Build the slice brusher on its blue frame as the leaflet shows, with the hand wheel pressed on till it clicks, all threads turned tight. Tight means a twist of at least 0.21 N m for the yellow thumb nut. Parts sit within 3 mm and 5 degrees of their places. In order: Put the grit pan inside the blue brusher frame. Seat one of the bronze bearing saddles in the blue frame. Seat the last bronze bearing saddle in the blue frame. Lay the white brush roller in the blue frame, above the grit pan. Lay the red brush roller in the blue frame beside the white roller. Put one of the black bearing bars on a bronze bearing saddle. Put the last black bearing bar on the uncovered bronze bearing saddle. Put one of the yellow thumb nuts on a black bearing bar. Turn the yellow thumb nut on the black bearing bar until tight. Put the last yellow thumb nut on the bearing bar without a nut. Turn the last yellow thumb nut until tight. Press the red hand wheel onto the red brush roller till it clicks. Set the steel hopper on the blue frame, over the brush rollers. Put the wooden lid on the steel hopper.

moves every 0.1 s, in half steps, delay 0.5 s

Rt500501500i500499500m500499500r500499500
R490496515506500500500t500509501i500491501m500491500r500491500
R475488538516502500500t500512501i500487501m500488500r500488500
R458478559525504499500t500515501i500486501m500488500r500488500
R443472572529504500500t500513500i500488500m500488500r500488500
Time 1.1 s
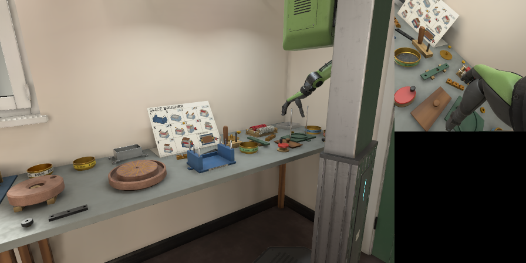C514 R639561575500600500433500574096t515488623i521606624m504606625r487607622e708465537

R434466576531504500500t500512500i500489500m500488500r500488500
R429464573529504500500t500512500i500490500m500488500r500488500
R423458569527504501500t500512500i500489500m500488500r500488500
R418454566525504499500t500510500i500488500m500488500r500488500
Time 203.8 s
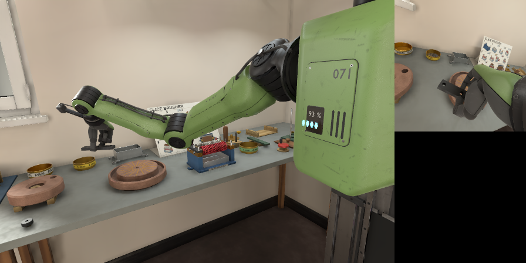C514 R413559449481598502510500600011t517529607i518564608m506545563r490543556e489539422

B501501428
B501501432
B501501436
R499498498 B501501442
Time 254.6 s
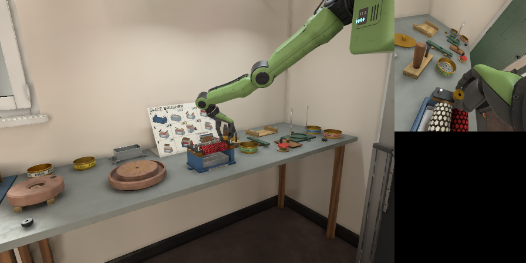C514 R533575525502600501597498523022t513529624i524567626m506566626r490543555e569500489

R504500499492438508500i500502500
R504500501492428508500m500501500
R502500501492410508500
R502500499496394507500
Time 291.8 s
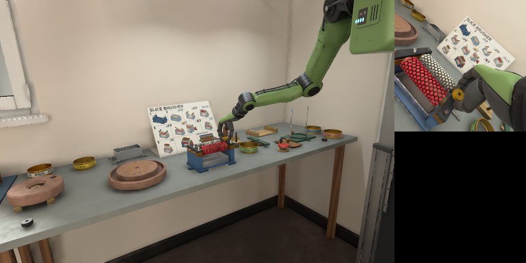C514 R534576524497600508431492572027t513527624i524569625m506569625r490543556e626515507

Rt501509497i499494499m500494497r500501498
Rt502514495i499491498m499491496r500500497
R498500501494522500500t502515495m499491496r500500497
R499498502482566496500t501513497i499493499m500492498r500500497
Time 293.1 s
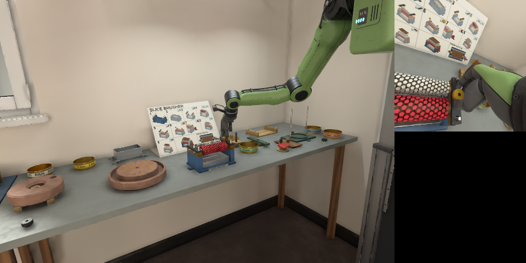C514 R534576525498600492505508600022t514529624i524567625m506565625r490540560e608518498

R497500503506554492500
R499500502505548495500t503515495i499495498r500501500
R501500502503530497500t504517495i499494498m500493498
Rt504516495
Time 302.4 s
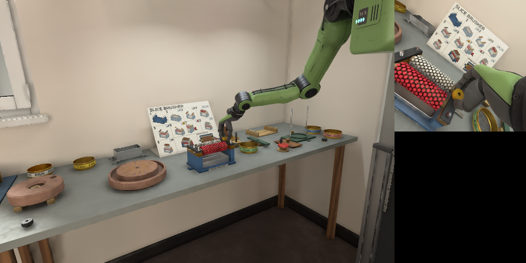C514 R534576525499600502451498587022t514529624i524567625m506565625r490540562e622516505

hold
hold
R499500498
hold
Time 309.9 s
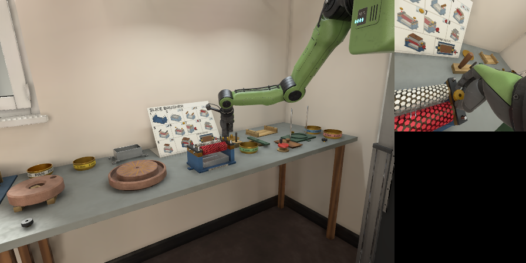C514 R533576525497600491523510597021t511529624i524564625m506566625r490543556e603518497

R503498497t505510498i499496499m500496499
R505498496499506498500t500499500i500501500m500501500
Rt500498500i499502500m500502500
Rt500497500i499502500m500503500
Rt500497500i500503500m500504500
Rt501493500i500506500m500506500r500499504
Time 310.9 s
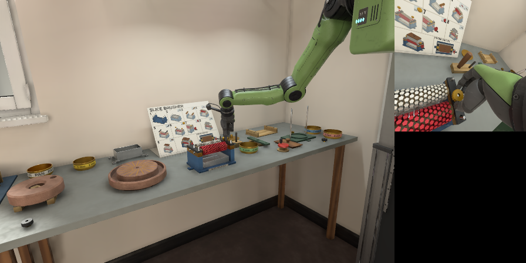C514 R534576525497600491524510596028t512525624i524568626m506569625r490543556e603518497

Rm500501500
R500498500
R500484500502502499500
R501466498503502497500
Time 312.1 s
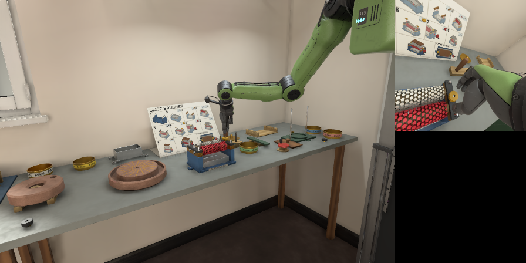C514 R532565522501600491519508598038t514520624i524573626m506574626r490541566e602517498

R452476422494436500500
R452474422496436501500
R452470422499436502500
R452468424502436506500
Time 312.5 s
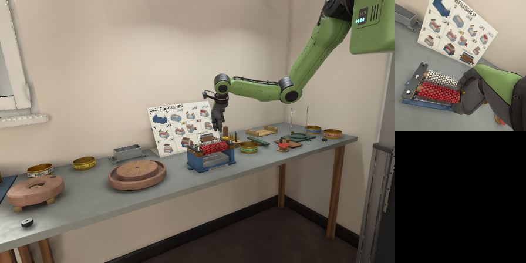C514 R523560506510598484478517596038t514520624i524573626m506574626r490541566e598519493

R455464425504436507500
R455460427506436509500
R458456429511438509500
R458454429512438513500
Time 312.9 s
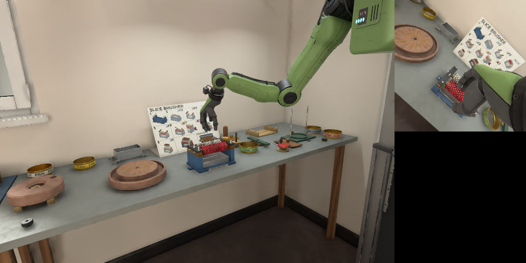C514 R512554489518598489434521572038t514520624i524573626m506574626r490541566e592521482

R458450431514438515500
R459446432517440516500
R462444436519444518500
R465446441519448518500
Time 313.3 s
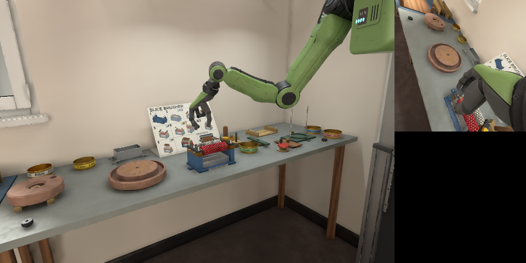C514 R502546475515599501408513536038t514520624i524573626m506574626r490541566e586521473

R472452452519458516500
R477460463514468515500
R487476476508480508500
hold
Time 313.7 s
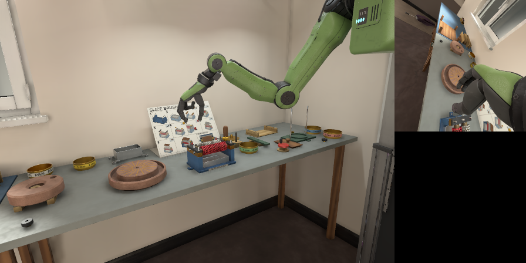C514 R494536463502599515400502500038t514520624i524573626m506574626r490541566e583520466

R499498498
R500500500500500500500
R500500500
hold
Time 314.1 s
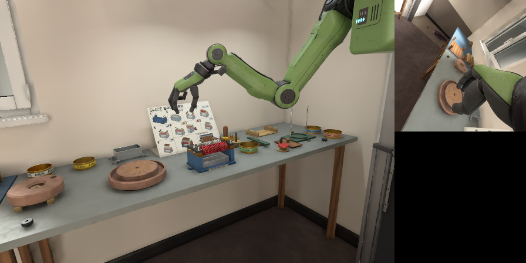C514 R488527455486596525404493472038t514520624i524573626m506574626r490541566e579519459

B500500506
B500500520
B500500537
R499500496 B500500552
R498500494 B500500563
B500500571
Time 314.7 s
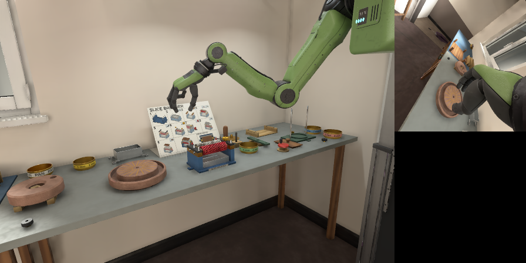C514 R488526454485595526405493470038t514520624i524573626m506574626r490541566e579519457

B500500574
B500500572
B500500566
B500500556
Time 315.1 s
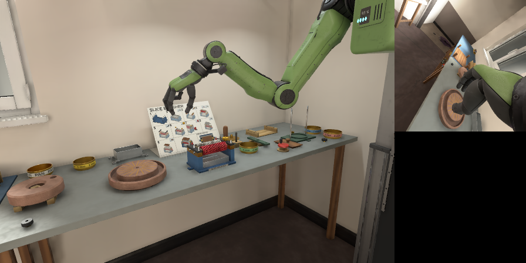C514 R485526440483595524408493462038t514520624i524573626m506574626r490541566e575519451

B500500543
B500500528
R501500502
R501500504 B494500501
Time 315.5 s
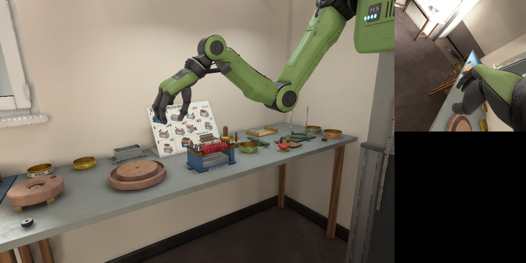C514 R482526405478595520418493443038t514520624i524573626m506574626r490541566e569519435

B485500498
B473500499
B464500500
B454500500
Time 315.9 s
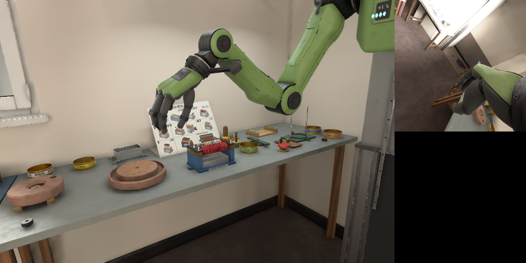C514 R485526384476595517426493433038t514520624i524573626m506574626r490541566e566519425

B446500500
B439500500
B435500500
B431500500
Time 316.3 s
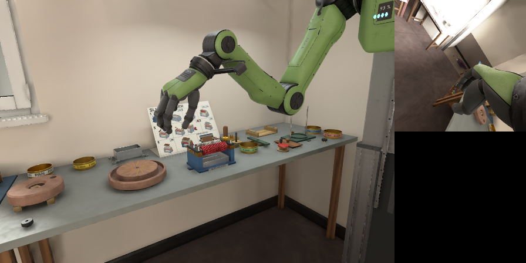C514 R489527386476595518426494433038t514520624i524573626m506574626r490541566e571519428

B429500500
B428500500
B430500500
B433500500
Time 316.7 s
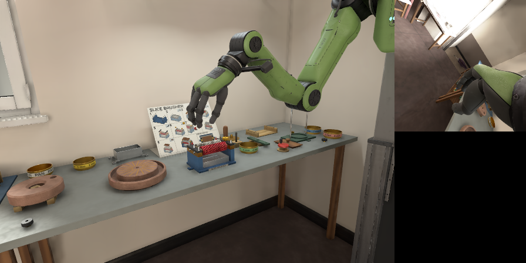C514 R508526396476595517426493433038t514520624i524573626m506574626r490541566e590519438

B438500500
B444500500
B451500500
B460500500
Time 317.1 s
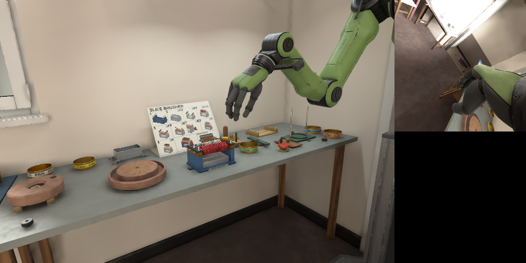C514 R538526413475595517426493433038t514520624i524573626m506574626r490541566e622519456

B469500500
B479500500
hold
B498500497
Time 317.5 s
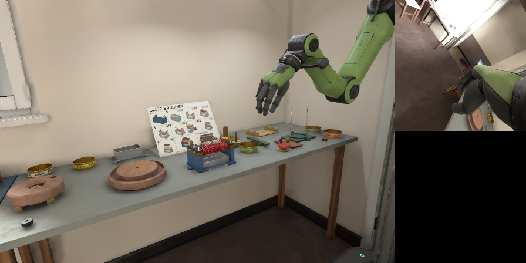C514 R557526424475595517426493433038t514520624i524573626m506574626r490541566e638519465

B501500489
B500500478
R501498504 B500500467
B500500458
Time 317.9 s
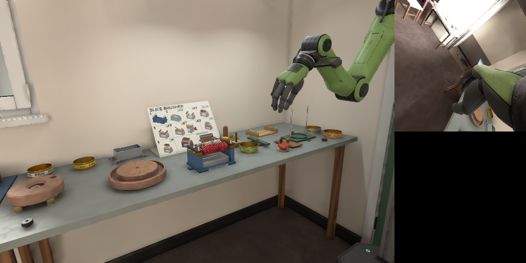C514 R570526430475595517426493433038t514520624i524573626m506574626r490541566e650519471

B500500450
B500500442
R498502501 B500500435
B500500428
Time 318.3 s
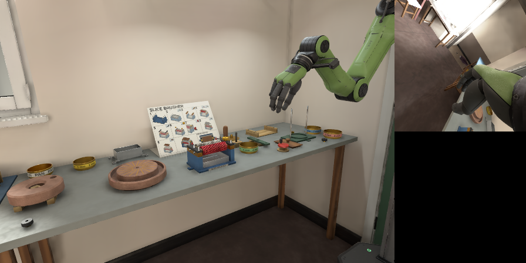C514 R568527437476595518423493436038t514520624i524573626m506574626r490541566e651519476

B500500423
B500500420
B500500417
B500500416
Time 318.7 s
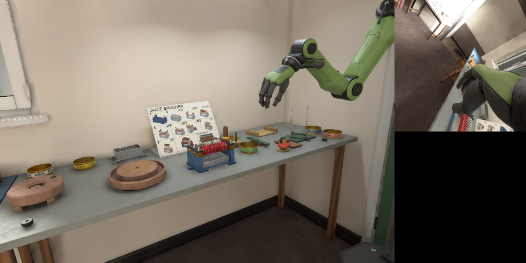C514 R567526458479595521416493446038t514520624i524573626m506574626r490541566e654519485

R500500500500502500500 B500500415
B500500416
B500500417
B500500421
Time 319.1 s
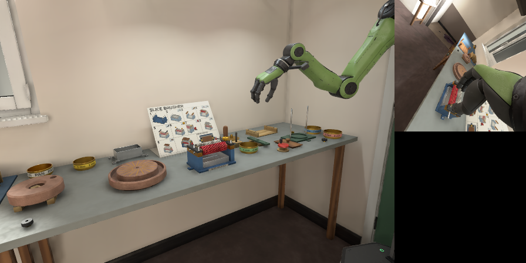C514 R570526494484595526406493466038t514520624i524573626m506574626r490541566e661519501

B500500426
B500500432
B500500439
B500500447
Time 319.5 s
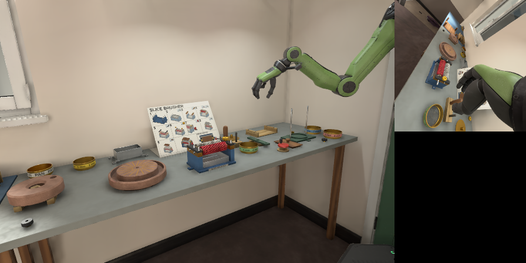C514 R583526531491595528401493490038t514520624i524573626m506574626r490541566e673519517

R499498498500500500500 B500500455
B500500464
B500500474
R498500499 B500500484
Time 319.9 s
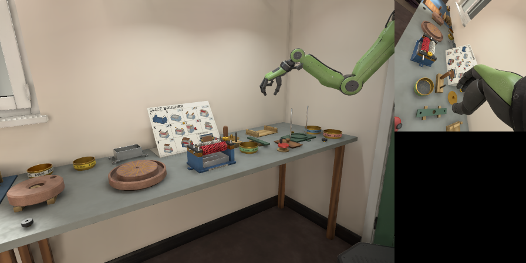C514 R604526565498595530401493514038t514520624i524573626m506574626r490541566e690519530

R498500499500498500500
B507500499
B519500501
R496502501500500500500 B533500501
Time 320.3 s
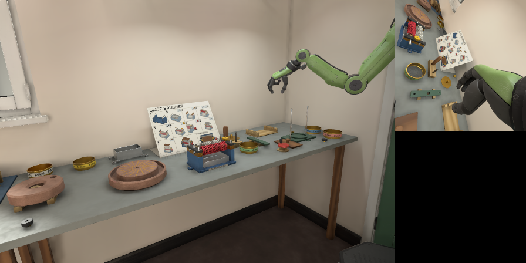C514 R617526578501596530403493525038t514520624i524573626m506574626r490541566e696519533

B544500501
B554500501
B561500501
B566500501
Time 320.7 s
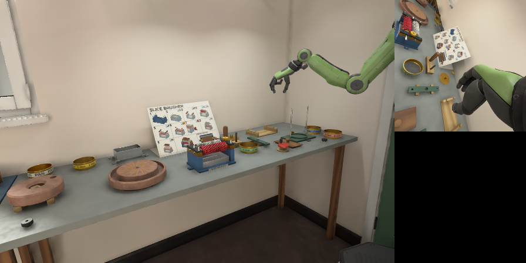C514 R620526581501595530404493527038t514520624i524573626m506574626r490541566e698519535

R500500500 B567500501
B566500501
B562500501
B556500501
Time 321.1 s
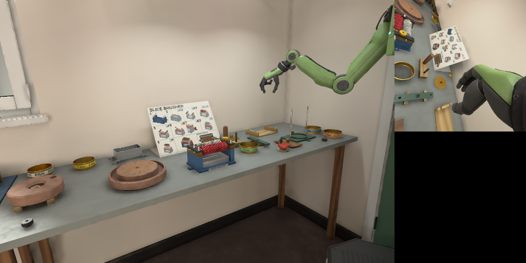C514 R602526591501595530404493527038t514520624i524573626m506574626r490541566e677519546

B547500501
B536500500
B524500500
hold
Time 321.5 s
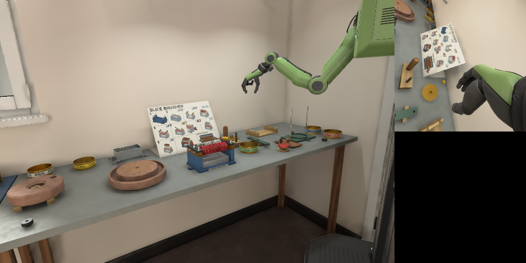C514 R580526602501595530404493527038t514520624i524573626m506574626r490541566e659519556

hold
hold
hold
hold
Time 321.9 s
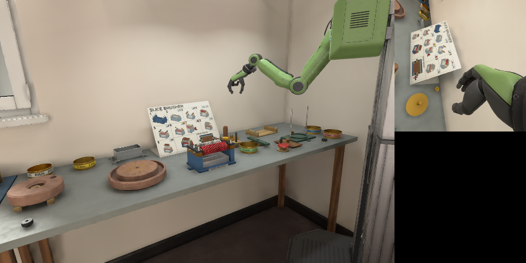C514 R561527612502595530404493527038t514520624i524573626m506574626r490541566e641519565

hold
R498504501
R502506499e500508500
R503516497e500520500
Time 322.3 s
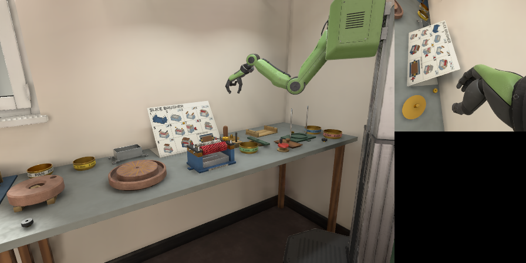C514 R560526613501595530404493527038t514520624i524573626m506574626r490541566e638519567

R500528500e498530501
R498540501e500538500
R498548501e502544499
R500556500e505548496
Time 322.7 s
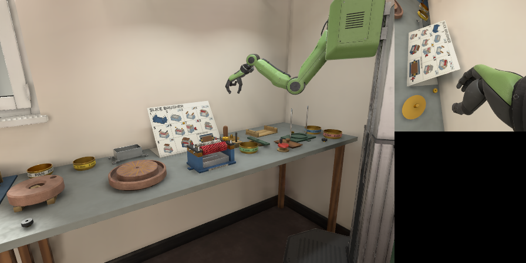C514 R560527613501595530404493527038t514520624i524573626m506574626r490541566e639519566

R502550499e504546499
R500544500e500544500
R500542500e498544501
R500544500e500544500
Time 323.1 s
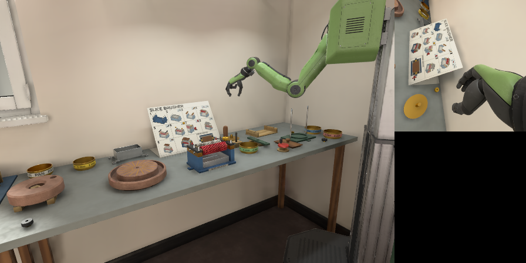C514 R560533613501595530404493527038t514520624i524573626m506574626r490541566e639527566

R500540500e500542500
R500540500e500542500
R499540498e498542501
R499544498e500544500
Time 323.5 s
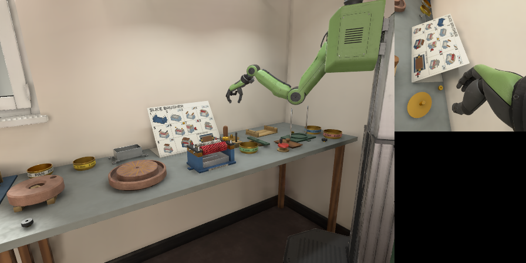C514 R560544613501595530404493527038t514520624i524573626m506574626r490541566e639536566

R500546500e500544500
R500544500e500544500
R500542500e500542500
R500540500e500542500
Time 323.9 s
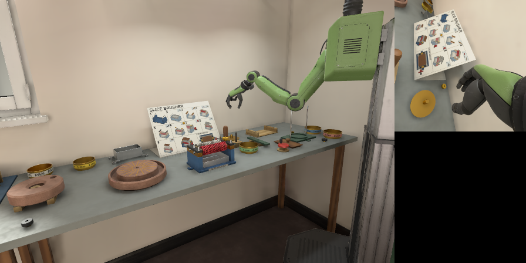C514 R560553613501595530404493527038t514520624i524573626m506574626r490541566e639545566

R500542500e500542500
R500540500e500542500
R500542500e500542500
R500540500e500542500
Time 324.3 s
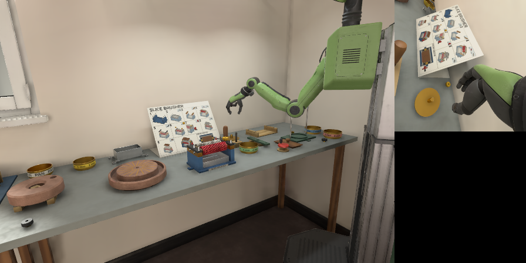C514 R560562613501595530404493527038t514520624i524573626m506574626r490541566e639554566

R500542500e500542500
R500540500e500542500
R500538500e498542501
R500530500e495540504
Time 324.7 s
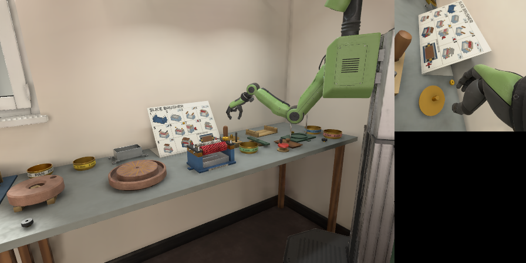C514 R560569613501595530404493527038t514520624i524573626m506574626r490541566e639561566

R500518500e494526502
hold
hold
R499502498
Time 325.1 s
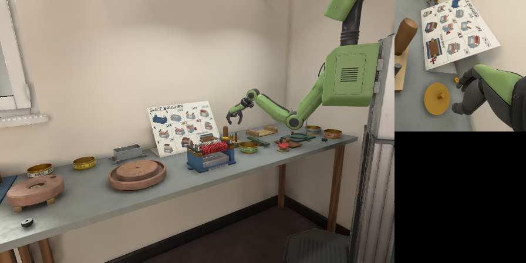C514 R560578613501595530404493527038t514520624i524573626m506574626r490541566e639569566

hold
hold
R479510514t501496500i500504500m500503500
R456518530
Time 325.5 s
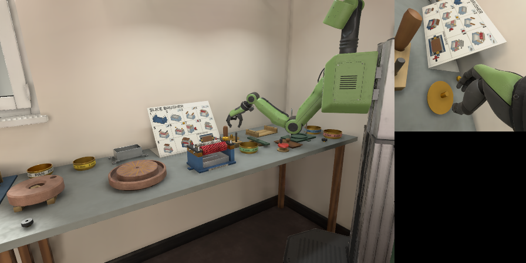C514 R560582613501595530404493527038t514520624i524573626m506574626r490541566e638575567

R436526546t500497500
R427530553
R431532550502498499500
R439530543
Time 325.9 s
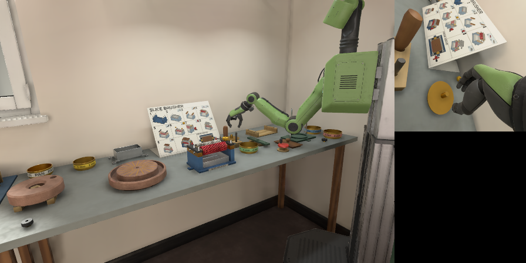C514 R560582613501595530404493527038t514520624i524573626m506574626r490541566e638575566

R453524533
R465516524
R481510513
R491504506
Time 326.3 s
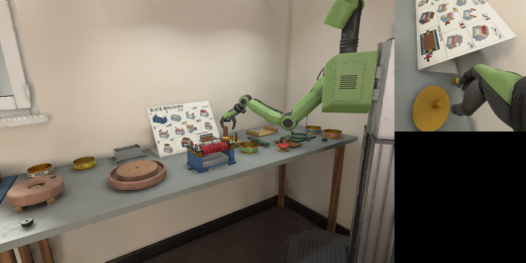C514 R548587621502595530404494527045t515517624i524577626m506577626r490541566e631568571

hold
hold
hold
R485508504
